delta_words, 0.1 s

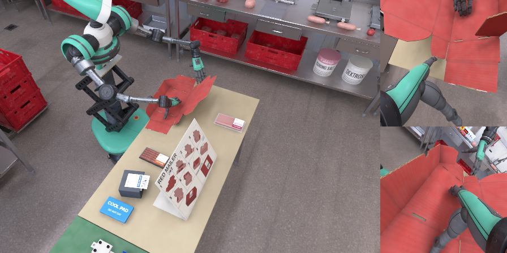R -120 1322 1251, 1 100 3, 38 -3 92, 96, tips 15 -37 105, 21 130 107, 4 130 108, -13 131 104, -31 124 85. L 44 1282 1588, -10 97 23, -33 -25 91, 96, tips 22 31 114, 27 -144 96, 5 -153 102, -18 -145 98, -38 -123 85. Base. Camera 2119, 1 77 64, 100 -1 0

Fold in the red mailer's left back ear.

R left 4 down 17 near 1 ccw 1 tipleft 1t497510508i500500500m503483508r500499499l500501499 L left 6 down 12 near 60 tipaway 3t500501500i499499499m500500500 B500500501
